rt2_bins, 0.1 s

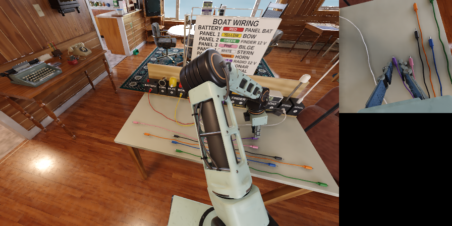R 509 -209 66, 5 -41 -91, -99 -11 0, 22. Base. Camera -2 155 637, 68 17 -72, 24 -97 0

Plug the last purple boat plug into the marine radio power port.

0 129 127 122 128 128 134 214 128 128 128
